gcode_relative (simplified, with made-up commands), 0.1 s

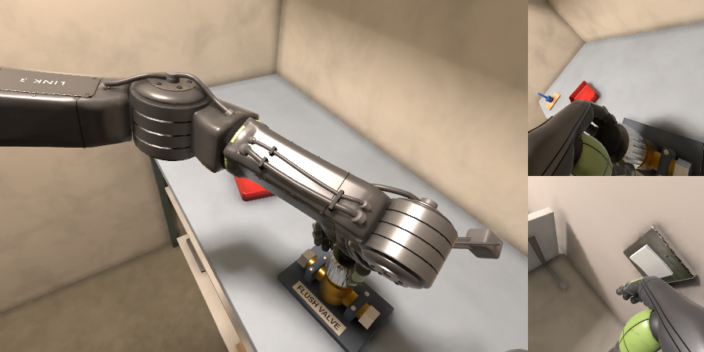R 589 -228 1211, 90 42 -7, 43 -87 24, 96, tips 15 -12 123, 21 106 124, 4 106 125, -13 107 122, -28 104 102. L 550 -22 938, -1 -1 -100, -44 -90 1, 50, tips 17 -16 124, 20 -81 125, 3 -79 125, -13 -74 121, -27 -76 109. Camera 290 -188 1359, 37 64 -67, 89 -46 6

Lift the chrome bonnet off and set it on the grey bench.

T2 G91 G1 X0.5 Y-0.7 Z5.0 A0.0 B0.0 C0.0 S35.1
